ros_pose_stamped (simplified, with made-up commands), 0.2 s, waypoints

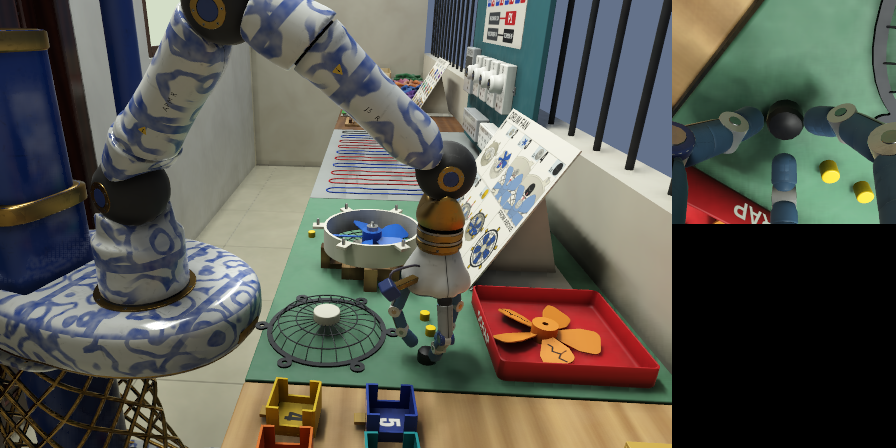R 522 42 833, 0 0 -100, -51 86 0, 31, tips 0 -24 147, 20 12 147, -21 12 147. Base. Camera 613 -569 1256, -33 87 -38, 93 36 1
pose: {position: {x: 0.5224, y: 0.0424, z: 0.8328}, orientation: {x: 0.264, y: -0.964, z: -0.002, w: 0.000}}
gripper: {position: 0.0314}
thumb: {thumb_x: 0.0000, thumb_y: -0.0238, thumb_z: 0.1467}
index: {index_x: 0.0204, index_y: 0.0117, index_z: 0.1468}
middle: {middle_x: -0.0206, middle_y: 0.0120, middle_z: 0.1468}
base: {forward: 0.0000, left: 0.0000, turn_left: 0.000}

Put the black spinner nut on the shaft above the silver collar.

pose: {position: {x: 0.5221, y: 0.0418, z: 0.8176}, orientation: {x: 0.264, y: -0.964, z: -0.001, w: -0.001}}
gripper: {position: 0.0312}
thumb: {thumb_x: 0.0000, thumb_y: -0.0237, thumb_z: 0.1470}
index: {index_x: 0.0203, index_y: 0.0118, index_z: 0.1469}
middle: {middle_x: -0.0204, middle_y: 0.0121, middle_z: 0.1469}
base: {forward: 0.0001, left: 0.0000, turn_left: 0.000}
